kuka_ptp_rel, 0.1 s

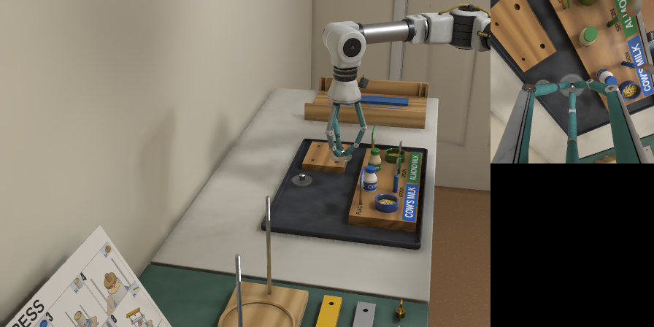R joints 93 53 -89 89 -91 90 91, 567 -259 117, 1 0 -100, -57 82 0, 10, tips 0 -11 199, 9 5 199, -11 7 199. Torso joints 324. Base. Camera 229 1260 836, 34 -83 -44, -93 -36 -3

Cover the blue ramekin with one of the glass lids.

PTP_REL {A1 0.88, A2 0.00, A3 0.67, A4 2.75, A5 0.87, A6 1.26, A7 2.82}
GRIP(0.0)
